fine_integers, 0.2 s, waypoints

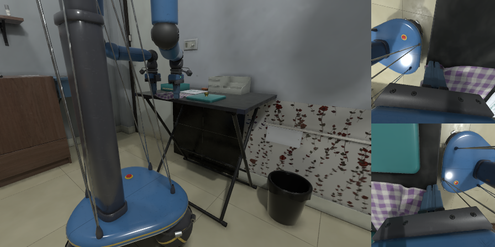R 331 -38 756, 0 0 -100, -97 -23 0, 2. L 342 172 755, 0 0 -100, 100 0 0, 2. Base. Camera -422 -715 922, 74 60 -31, 63 -78 0
33126,-3776,75630,-24602,19497,64,214,34244,17154,75515,-22225,-22201,57,223,0,0,0

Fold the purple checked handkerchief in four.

32553,-3738,75705,-24083,20134,65,0,34244,17154,75493,-22226,-22197,58,335,-14,-3,0
